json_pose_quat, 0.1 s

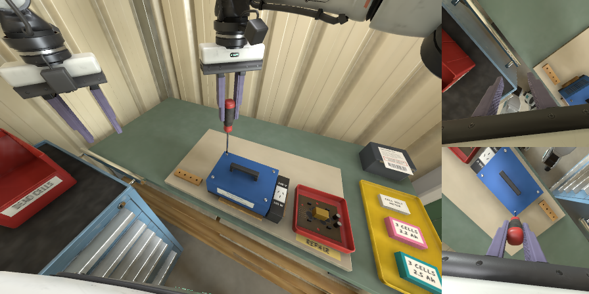R 506 39 268, 0 0 -100, -37 93 0, 29. L 400 350 256, 0 0 -100, 68 -74 0, 53. Base. Head 8 45. Camera 150 11 497, 70 10 -71, 14 -99 0
{"right": {"position": [0.506, 0.039, 0.268], "rotation": [0.001, 0.189, -0.982, 0.001], "gripper": 0.029}, "left": {"position": [0.400, 0.350, 0.256], "rotation": [0.001, 0.932, 0.362, 0.001], "gripper": 0.053}, "base": [0.000, 0.000, 0.000], "head": [0.138, 0.787]}

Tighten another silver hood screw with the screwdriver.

{"right": {"position": [0.507, 0.038, 0.268], "rotation": [0.000, 0.425, -0.905, 0.001], "gripper": 0.000}, "left": {"position": [0.400, 0.349, 0.256]}}
